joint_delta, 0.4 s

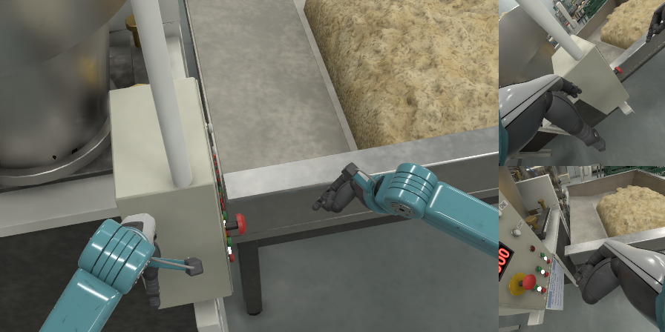R joints 75 16 -64 78 50 -65 101, 620 19 1113, 7 74 -67, 88 -37 -31, 0, tips 21 44 80, 18 48 125, 6 44 75. L joints 84 62 -46 114 71 -98 42, 471 316 1245, 0 0 -100, -100 0 0, 96, tips 15 12 123, 21 -106 124, 4 -106 125. Torso joints 390. Camera -77 218 2081, 64 -7 -76, -18 -98 -6

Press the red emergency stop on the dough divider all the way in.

R414416530424396618651500t500500500i499501500m500500500
